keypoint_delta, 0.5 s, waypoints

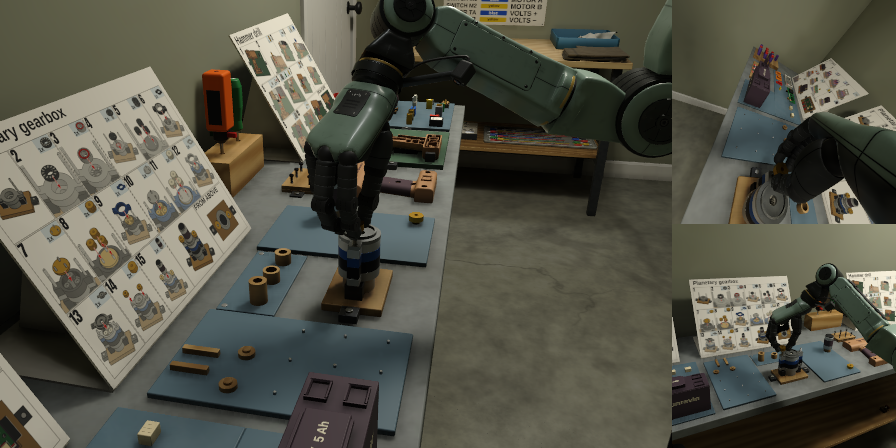R 23 318 709, 0 100 -1, -61 -1 -80, 14, tips 19 40 149, 31 73 150, 8 72 150, -13 51 68. Camera 437, 0 42 91, 100 0 0

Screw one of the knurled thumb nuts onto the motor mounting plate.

R500504500492500489508500511t501513497i498492497m500495498r500499500
